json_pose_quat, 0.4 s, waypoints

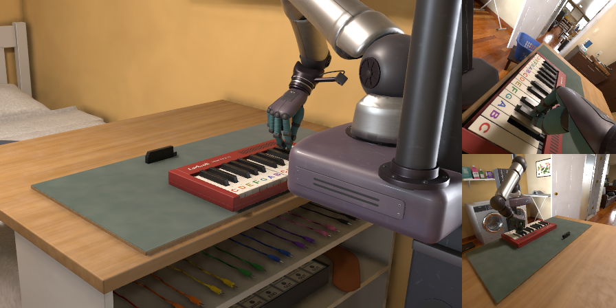R 465 -260 68, -1 1 -100, 0 100 1, 0, tips 15 40 125, 24 51 126, 7 52 126, -10 41 66, -21 39 59. Base. Camera -356 820 496, 65 -69 -32, -72 -69 3
{"arm": {"position": [0.465, -0.260, 0.068], "rotation": [0.003, 0.002, -1.000, -0.004], "gripper": 0.000, "thumb": [0.015, 0.040, 0.125], "index": [0.024, 0.051, 0.126], "middle": [0.007, 0.052, 0.126], "ring": [-0.010, 0.041, 0.066], "little": [-0.021, 0.039, 0.059]}, "base": [0.000, 0.000, 0.000]}

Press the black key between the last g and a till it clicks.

{"arm": {"position": [0.464, -0.256, 0.051], "rotation": [0.003, 0.002, -1.000, -0.003], "thumb": [0.016, 0.045, 0.124], "index": [0.023, 0.049, 0.125], "middle": [0.007, 0.049, 0.125], "ring": [-0.010, 0.041, 0.065], "little": [-0.022, 0.040, 0.059]}}
